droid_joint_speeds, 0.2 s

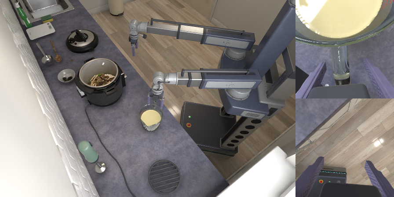R joints 0 149 194 0 -90 0, 793 -170 37, 0 0 -100, 0 -100 0, 80. L joints 12 51 44 -12 -87 76, 537 321 42, 1 21 -98, 100 -5 0, 73. Torso joints 696. Camera 463 967 1118, 10 -54 -83, -98 -20 1

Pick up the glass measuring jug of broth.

[0.00, 0.000, 0.000, 0.00, 0.00, 0.00, 0.00, 0.18, 0.012, 0.012, 0.01, 0.04, -0.18, 0.50, 0.000]
